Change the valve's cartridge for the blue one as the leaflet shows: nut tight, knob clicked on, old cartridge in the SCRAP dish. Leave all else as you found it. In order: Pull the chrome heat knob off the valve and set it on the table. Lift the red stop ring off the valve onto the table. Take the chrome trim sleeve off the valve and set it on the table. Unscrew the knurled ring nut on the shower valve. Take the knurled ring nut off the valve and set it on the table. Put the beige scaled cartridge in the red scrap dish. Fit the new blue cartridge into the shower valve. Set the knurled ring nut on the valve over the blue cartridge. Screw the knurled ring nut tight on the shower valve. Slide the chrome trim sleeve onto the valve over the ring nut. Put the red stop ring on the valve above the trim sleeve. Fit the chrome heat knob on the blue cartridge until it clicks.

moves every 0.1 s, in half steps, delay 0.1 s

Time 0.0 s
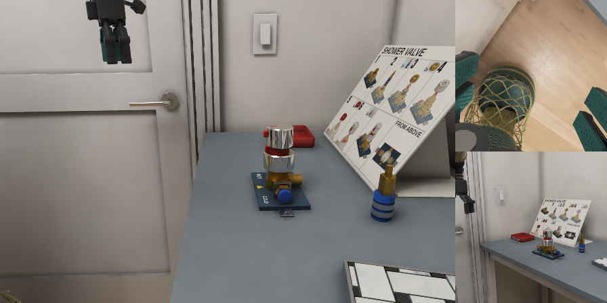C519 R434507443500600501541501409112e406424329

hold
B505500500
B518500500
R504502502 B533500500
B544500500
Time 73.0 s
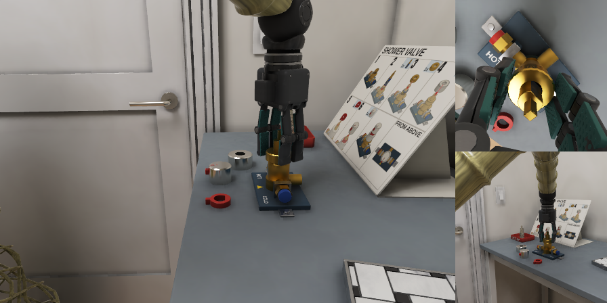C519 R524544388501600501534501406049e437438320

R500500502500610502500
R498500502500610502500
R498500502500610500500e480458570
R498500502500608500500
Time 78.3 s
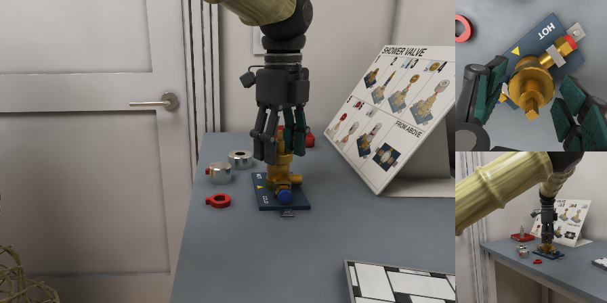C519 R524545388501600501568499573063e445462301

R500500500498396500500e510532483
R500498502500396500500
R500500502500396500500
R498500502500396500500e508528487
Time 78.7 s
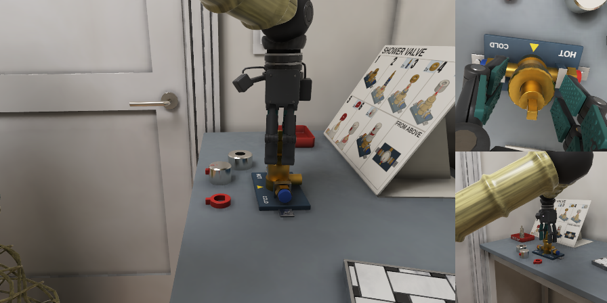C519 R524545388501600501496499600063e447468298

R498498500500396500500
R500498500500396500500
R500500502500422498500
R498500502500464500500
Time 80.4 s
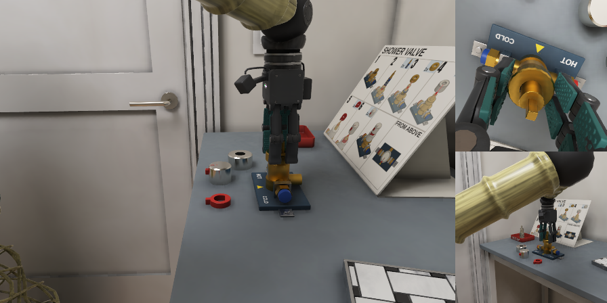C519 R524545388501600501513499599049e446467298

R500500500500604500500
R500500500500606500500e492472515
R500500500500606500500
R500500500502604500500
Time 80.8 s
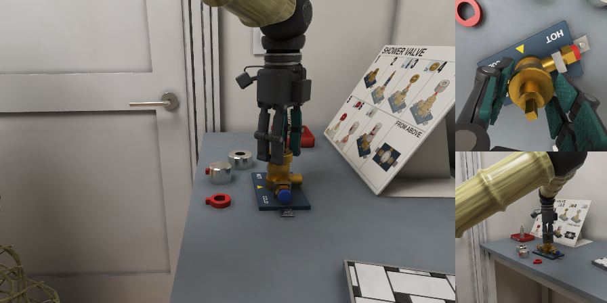C519 R524545388501600500580499561049e445460302

R500500500502606500500e488466521
R500500500500608500500
R500500500500610500500e489462529
R500500500500610500500
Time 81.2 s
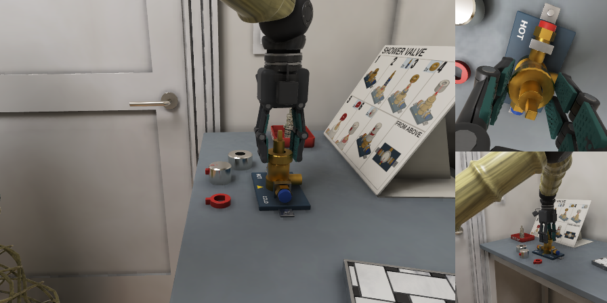C519 R524545388501600501599499484049e442452307

R500500500500610500500e486456537
R500500500500610502500
R500500500500610502500e485456545
R500500500500610502500
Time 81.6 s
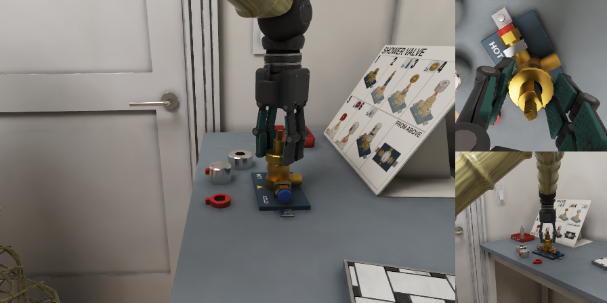C519 R524545388501600501555500416049e438442315

R500500500500610502500e484454555
R500500500500608500500
R500500500500608500500e481456564
R498500500500610500500
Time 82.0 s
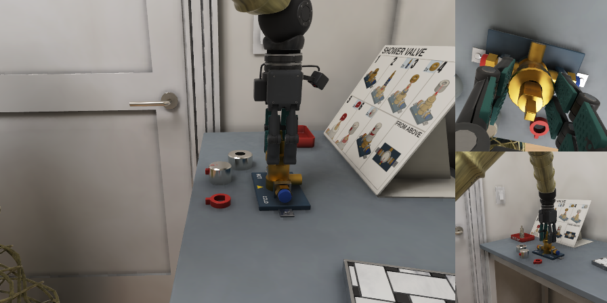C519 R524545388501600501476501403049e435433328

R498500500500610500500e479458576
R498500500500610500500
R498500500500610502500e482466585
R498500500498610502500e482472587
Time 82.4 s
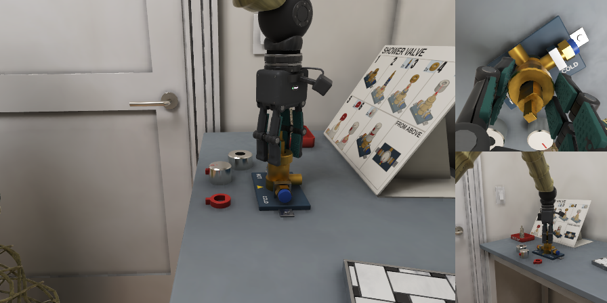C519 R524545388501600502412502453049e430424345

R498500500498610502500
R498500500498610502500e485480595
R498500502498608502500
R498500500498608502500
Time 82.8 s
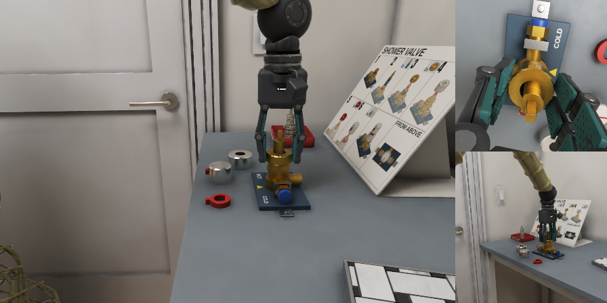C519 R524545388502600502406501533049e426419364

R500500500498610504500e487498599
R500500500500610504500
R500500500500584502513
R500500500498540500500
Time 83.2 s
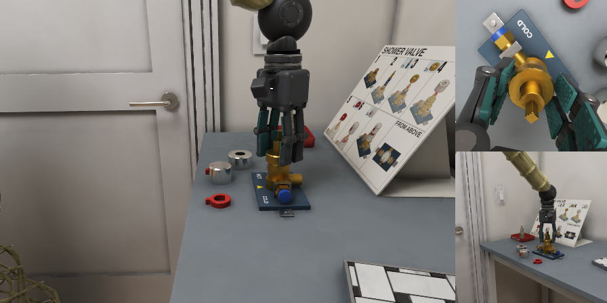C519 R524545388501600501454500589054e424420383

hold
R498500500500500502500
hold
R500500502500500500500
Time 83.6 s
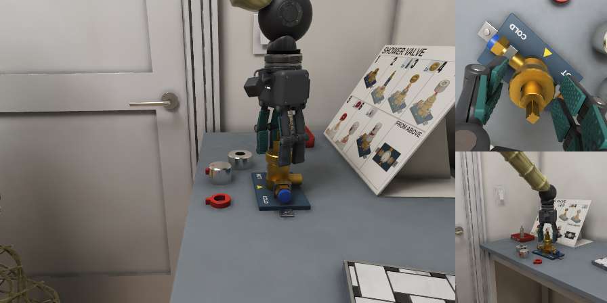C519 R524545388501600501458500591062e424420385

hold
hold
R498498500500454500500e505496454
R498500500500408500500
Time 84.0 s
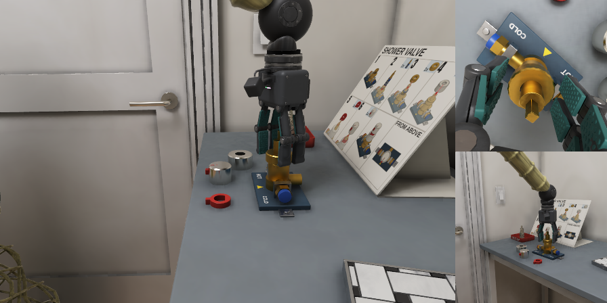C519 R524545389501600500447500585062e424420381

R500500498500390500500e513498403
R500500500500390500500
R500498502500390500500
R500498502500392500500e517516405
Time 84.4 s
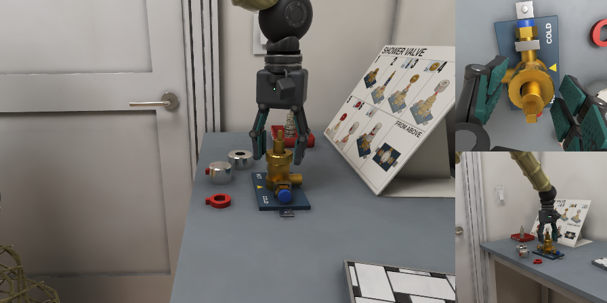C519 R524545388501600500402501517062e427420362

R500498500500392500500
R500500500500390500500
R500500502500390500500e520530412
R498500502500392500500
